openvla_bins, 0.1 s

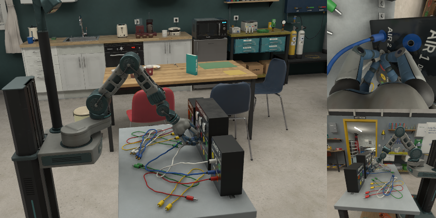R 174 171 1786, 68 67 30, 57 -23 -79, 10, tips 0 -20 155, 9 0 150, 0 8 149, -20 0 155. Base. Camera 862, -3 -94 -35

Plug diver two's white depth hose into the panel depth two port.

128 128 128 129 132 125 0 128 128 128 128 128 128 128 128 128 128 128 128 128 128 128
